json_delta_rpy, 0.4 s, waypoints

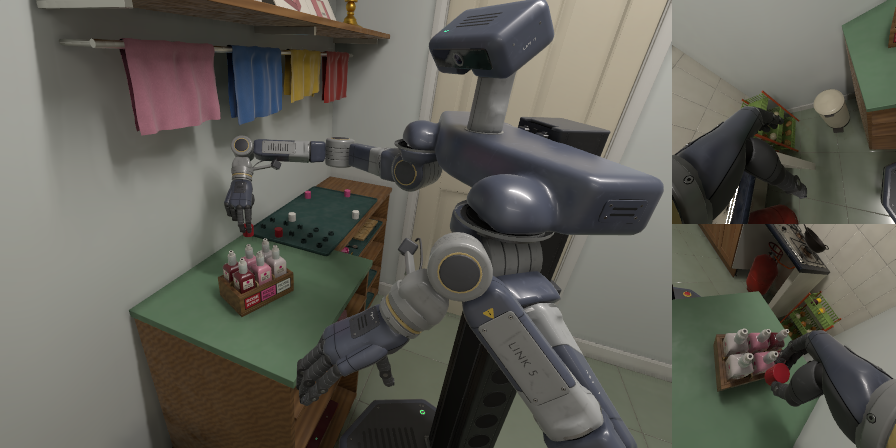R 551 -304 201, 0 0 -100, -1 100 0, 23, tips 15 26 124, 24 65 126, 7 64 125, -10 43 56, -22 42 51. L 293 293 264, 0 0 -100, -100 0 0, 96, tips 15 12 123, 21 -106 124, 4 -106 125, -13 -107 122, -28 -104 102. Base. Camera 343 619 678, -6 -89 -45, -100 5 4

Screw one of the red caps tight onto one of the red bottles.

{"right": {"position": {"x": 30.1, "y": 75.2, "z": 10.1}, "rotation": {"roll": 0.1, "pitch": 0.1, "yaw": 21.9}, "grip": 0.09, "thumb": {"thumb_x": 2.7, "thumb_y": 25.4, "thumb_z": -8.0}, "index": {"index_x": -2.4, "index_y": -14.4, "index_z": -4.6}, "middle": {"middle_x": -0.5, "middle_y": -11.3, "middle_z": -5.1}, "ring": {"ring_x": -0.2, "ring_y": -0.1, "ring_z": -0.2}, "little": {"little_x": 0.6, "little_y": -0.5, "little_z": 0.2}}, "left": {"position": {"x": 0.0, "y": 0.6, "z": -0.3}, "rotation": {"roll": -0.1, "pitch": 0.0, "yaw": 0.0}}}
